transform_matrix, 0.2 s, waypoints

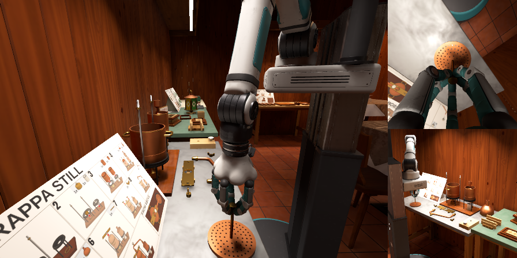R 229 452 113, 0 0 -100, -27 96 0, 13, tips 0 -14 146, 14 -5 147, 8 12 146, -8 11 147, -13 -4 146. Base. Camera 189 844 425, 33 -91 -26, -94 -34 -2
matrix: -0.963 -0.271 0.000 0.229 -0.271 0.963 -0.002 0.452 0.001 -0.002 -1.000 0.113; gripper: 0.013; thumb: 0.000 -0.014 0.146; index: 0.014 -0.005 0.147; middle: 0.008 0.012 0.146; ring: -0.008 0.011 0.147; little: -0.013 -0.004 0.146
base: 0.000 0.000 0.000

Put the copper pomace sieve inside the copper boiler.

matrix: -0.965 -0.263 0.000 0.230 -0.263 0.965 -0.004 0.452 0.001 -0.003 -1.000 0.121; gripper: 0.024; thumb: 0.000 0.011 0.127; index: -0.023 0.008 0.114; middle: -0.014 -0.018 0.115; ring: 0.016 -0.020 0.115; little: 0.021 0.007 0.116
